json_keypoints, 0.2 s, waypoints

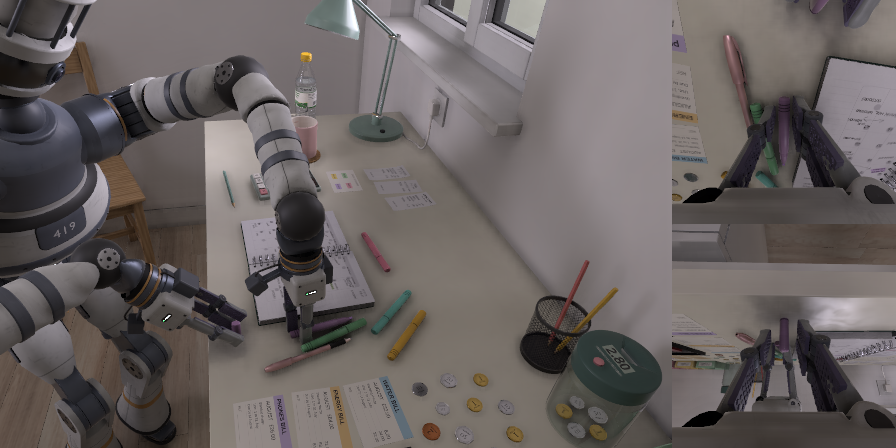R 444 36 33, 49 50 -71, -72 70 0, 32. L 533 113 18, 1 2 -100, -82 57 0, 21. Camera 847 -333 635, -41 70 -59, 85 53 4
{"right": {"points": [385.3, -24.2, 118.0, 463.1, 18.0, 33.0, 425.7, 54.6, 32.9]}, "left": {"points": [531.9, 110.8, 138.4, 516.1, 124.3, 18.5, 550.0, 101.0, 18.4]}}

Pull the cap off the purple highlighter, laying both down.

{"right": {"points": [385.8, -24.2, 158.3, 469.5, 11.9, 72.7, 419.3, 61.1, 73.2]}, "left": {"points": [531.6, 111.2, 178.4, 504.3, 133.0, 58.4, 561.7, 92.8, 58.5]}}
